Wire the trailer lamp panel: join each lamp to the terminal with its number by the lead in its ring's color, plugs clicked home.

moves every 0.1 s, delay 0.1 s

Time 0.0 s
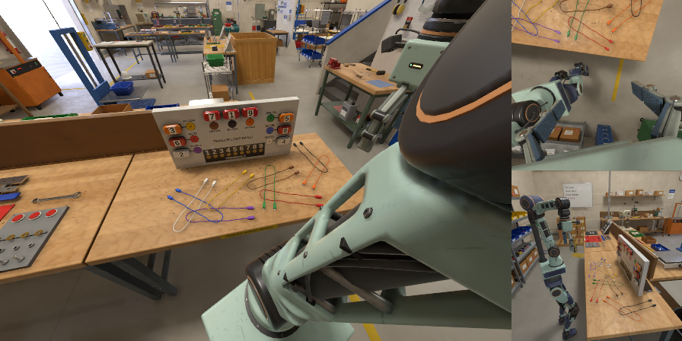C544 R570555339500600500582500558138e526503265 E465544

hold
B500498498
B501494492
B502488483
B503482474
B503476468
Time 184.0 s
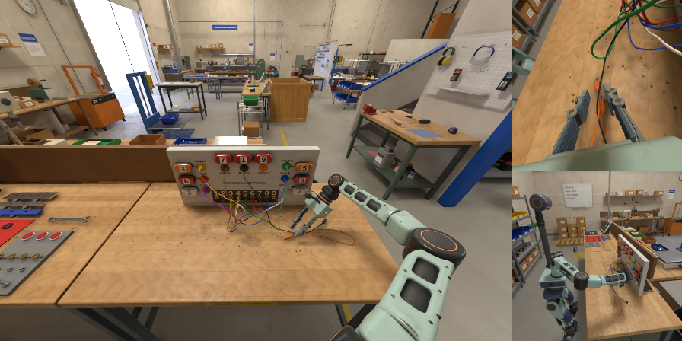C534 R546665382440577477464500593034e606599313 E500534

R495499494501503497491
R490498488502505494500
R487498484503506492500
R486499485503507493500
R484504488502505495500
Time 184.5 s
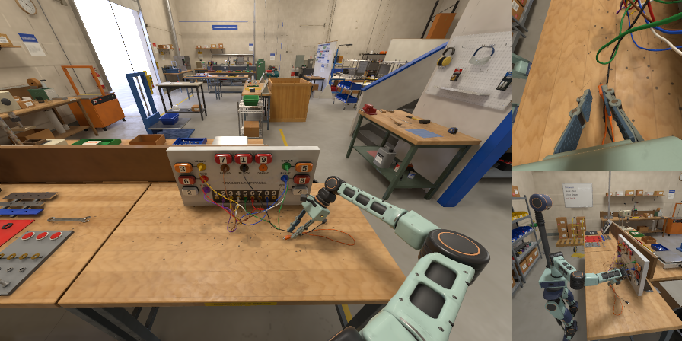C534 R541665377446583484472500596025e609594308 E500534

R483508492501502497500
R484511499
R486510504e495509509
R491506509
R494503510
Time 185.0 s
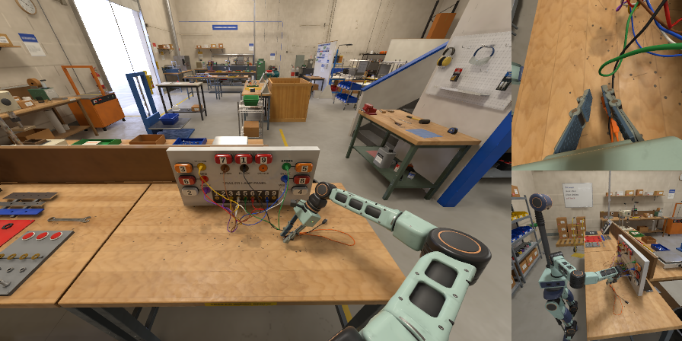C534 R533670376449585487475499597025e609593308 E500534

R498501507
hold
hold
hold
hold
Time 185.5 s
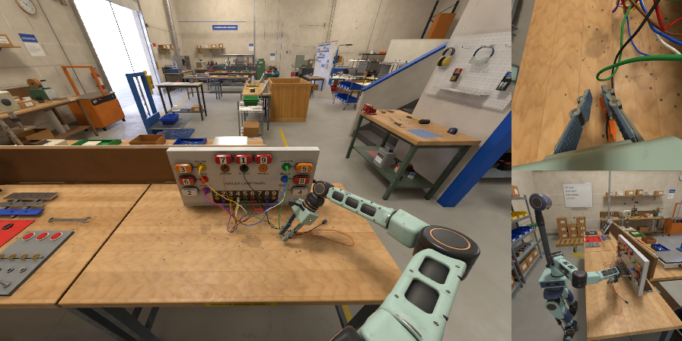C534 R532670378449585487475499597025e608594311 E500534

hold
hold
hold
R499501505499501501500
R498503510499502501500
R497503511
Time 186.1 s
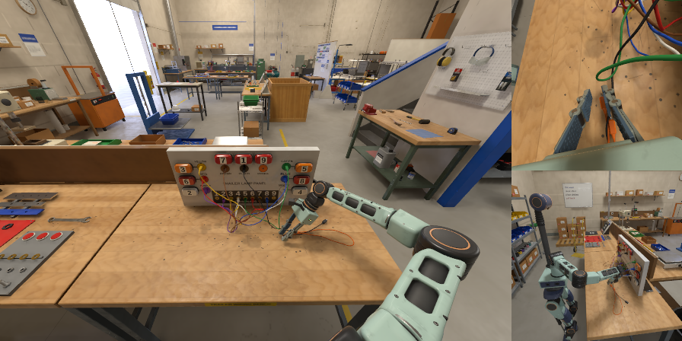C534 R532670380448584487476500597025e607595312 E500534

R498502508500501501500
R499501504
hold
hold
hold
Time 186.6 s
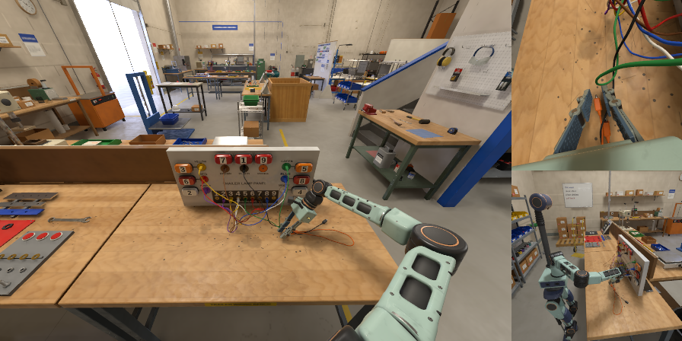C534 R531671382447584487477500597025e606596314 E500534

hold
hold
hold
hold
R508501502500502501500
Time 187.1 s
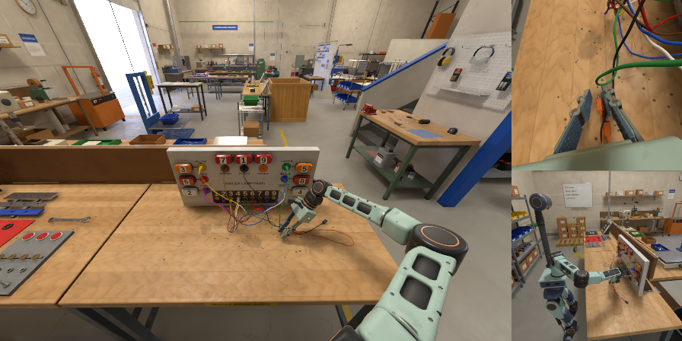C534 R531671382447584488477500597025e606596314 E500534

R515503504500505502500
R517503503499505502500
R514503502499504502500
R508502502
hold
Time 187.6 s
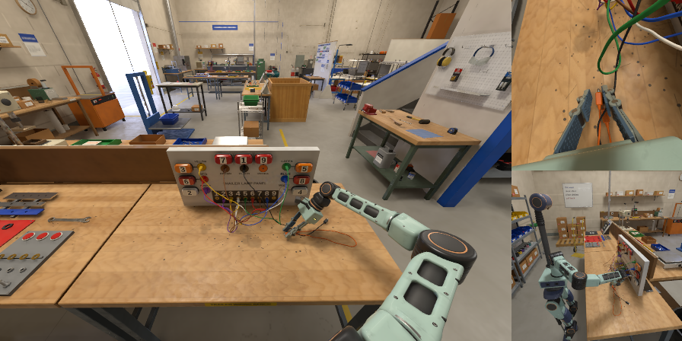C534 R538673384444582491484500599025e608598310 E500534

hold
hold
hold
hold
R505501499500506503500
R511502499500511505500e512513479
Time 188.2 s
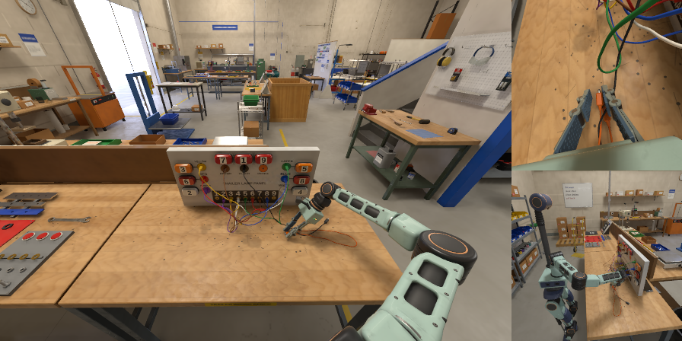C534 R538673384443582491485500599025e608598310 E500534

R513502499500511506500e512514477
R510501500500510505500
R505501499500506503500
hold
hold
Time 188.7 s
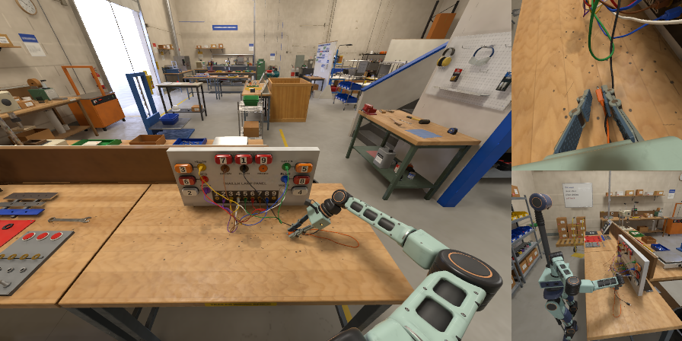C534 R543673384436577502502499600025e613603301 E500534

hold
hold
hold
R501500500499500500475
hold
R500500500500500500500
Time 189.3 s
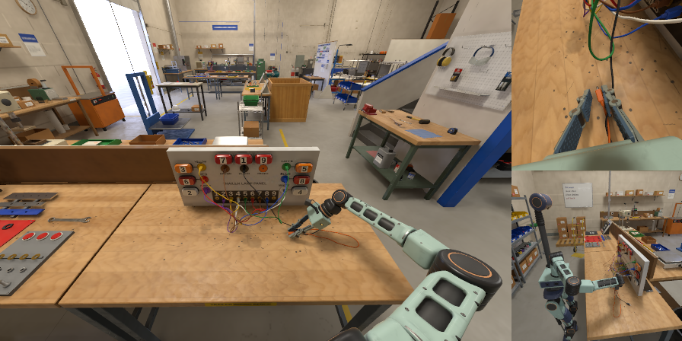C534 R543673384436577501501500600024e613603300 E500534

hold
hold
hold
hold
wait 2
R498499495500495500500
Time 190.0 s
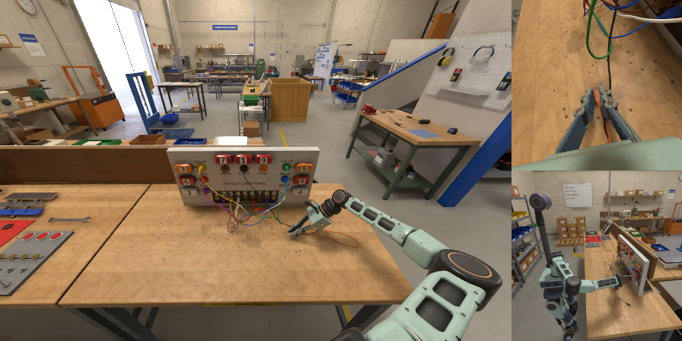C534 R543673383436577501501500600013e613603300 E500534

R495498490500490500500
R492498487500486500500
R490497484500484500500
R485498482499485500500
R480498480499486500500e495502508
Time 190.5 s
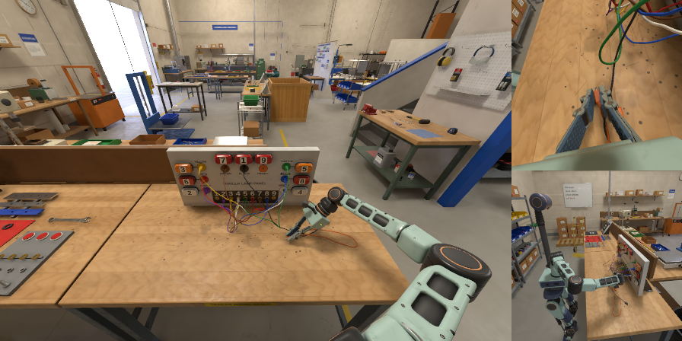C534 R539672377437577487479499598013e611602304 E500534

R476499481500489500500
R473500483500492500500
R473501484499494500500
R474501485499495501500
R479502488500497501500
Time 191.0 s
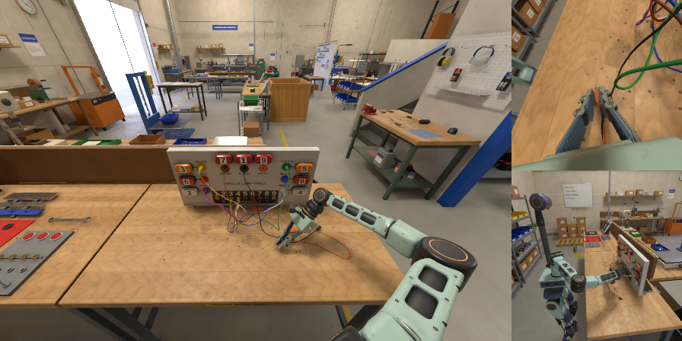C534 R525672367441577476463500593013e609602308 E500534

R485503491
R492502496
R498501499
hold
hold
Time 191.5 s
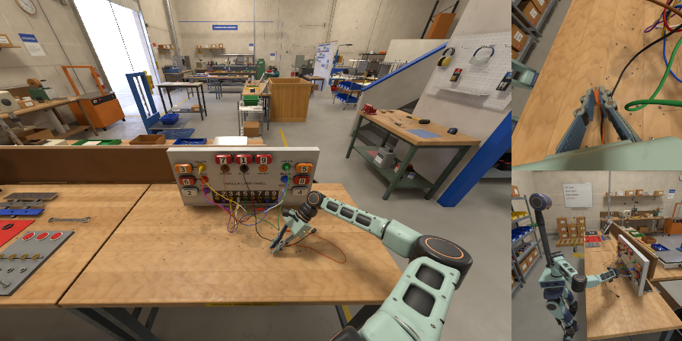C534 R520673364441576475461500592013e608602309 E500534

hold
hold
R500500500500500500510
R500500500500500500508
hold
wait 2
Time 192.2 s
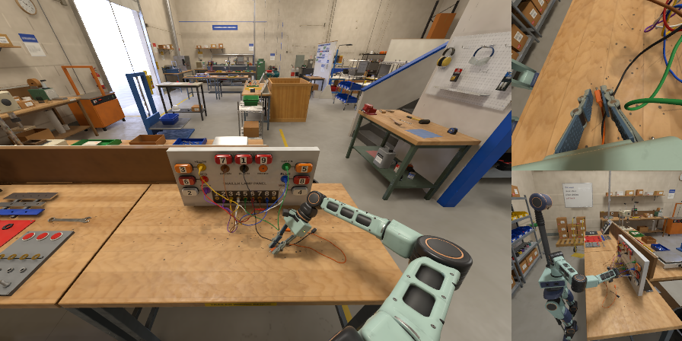C534 R520673364441576475461500592021e608602309 E500534

hold
R502500501
R506500502e501503498
R508500503e501503498
R507500502500500499500e501502498
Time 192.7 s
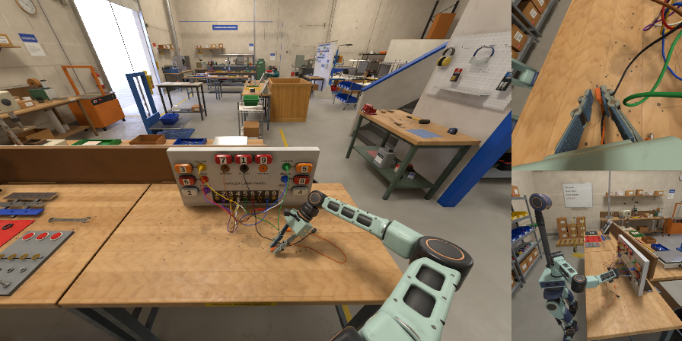C534 R522673365441576475461500592021e608603309 E500534

R505500502e501498499
Re500500500
hold
hold
hold
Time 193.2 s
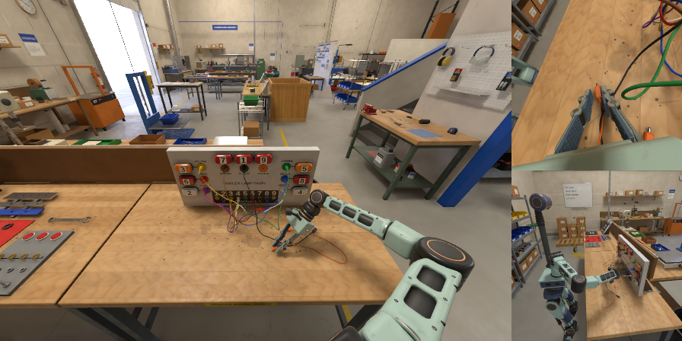C534 R523673365441577475461500592021e609603309 E500534

hold
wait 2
R502500501
R503500502
R503500501
hold
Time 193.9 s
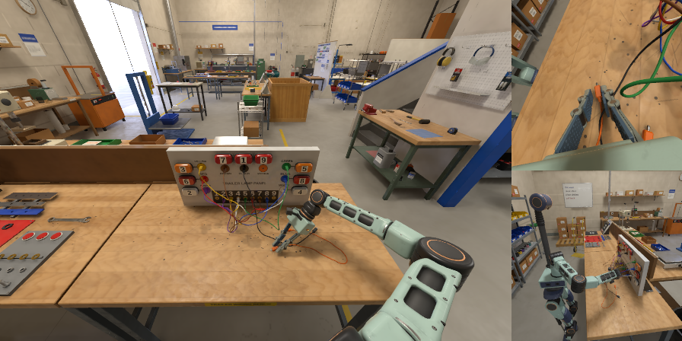C534 R524673366441577475461500592021e608603309 E500534

hold
hold
hold
hold
R500500500500500500479
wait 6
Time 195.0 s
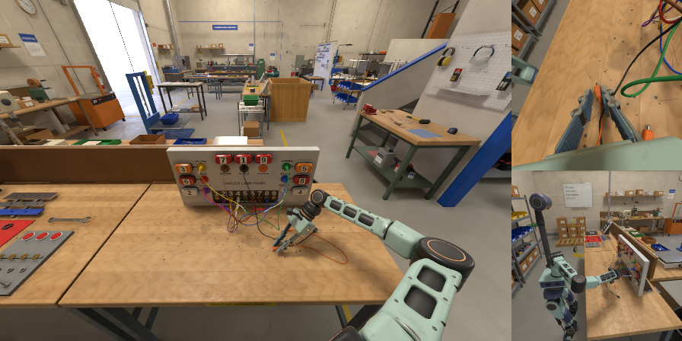C534 R524673366441577475461500592019e609603309 E500534

hold
hold
hold
hold
hold
R495498499501507500500
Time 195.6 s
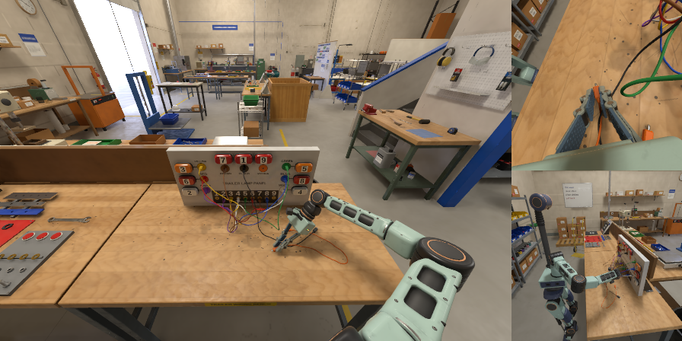C534 R524673366441577475461500592013e609603309 E500534

R490496498501516499500
R489495496501522498500
R490496496501526497500
R491497496500529496500e511475478
R492498497500529496500e505467486
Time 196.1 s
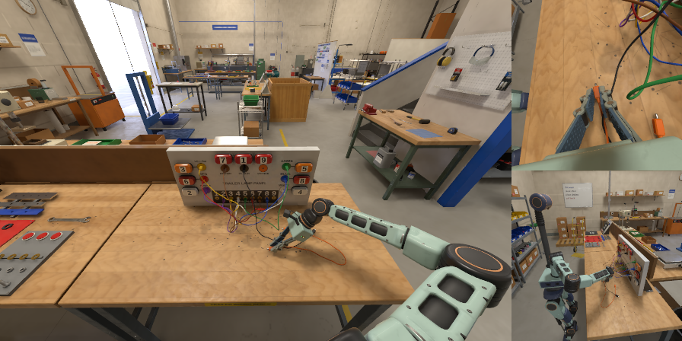C534 R519671364440580498497500600013e614596300 E500534

R493499498500528497500e501460491
R494499499499528498500e494454500
R495498500499526499500e489455506
R495498500499524500500e490470506
R495500499499523500500e498497502
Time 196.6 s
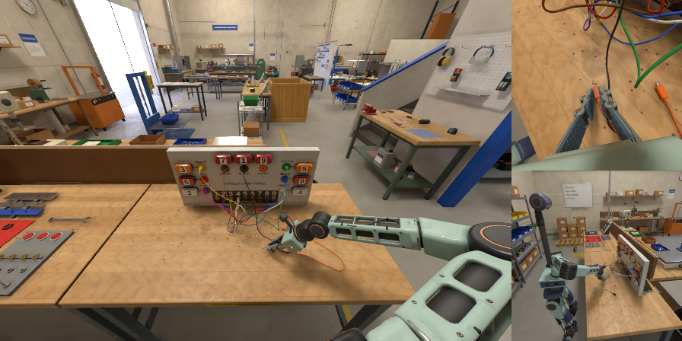C534 R516671363450582527546499589013e613574297 E500534

R495500499499524500500e505522500
R495499502500526499500e507539503
R496498505500528499500e504543509
R497498507501529500500e496540517
R498498507501529501500e490535523
